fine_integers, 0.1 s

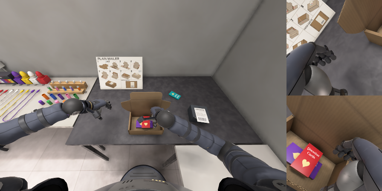R 426 -66 118, 0 1 -100, 100 9 0, 79, tips 15 -1 125, 21 93 125, 4 93 125, -13 94 122, -28 95 107. L 458 244 142, 0 0 -100, -91 41 0, 70, tips 15 -4 124, 21 -89 126, 4 -89 125, -12 -90 122, -28 -92 108. Base. Head 0 48. Camera 129 1 673, 67 0 -74, 0 -100 0
42627,-6584,11777,-21230,-23142,-118,7881,1489,-59,12463,2093,9313,12540,389,9332,12502,-1283,9404,12151,-2756,9519,10695,45769,24409,14225,17088,-26344,59,6952,1500,-444,12430,2102,-8891,12553,420,-8902,12481,-1245,-8983,12194,-2780,-9185,10831,0,0,0,-12,8374

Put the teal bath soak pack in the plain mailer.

42362,-12123,11776,-22910,-21411,-5,7909,1495,-85,12459,2090,9331,12537,392,9350,12503,-1280,9368,12145,-2758,9540,10705,45762,24320,14249,17090,-26350,53,6962,1507,-452,12432,2094,-8860,12548,427,-8835,12489,-1241,-9001,12194,-2783,-9166,10837,12,-1,0,-9,8374
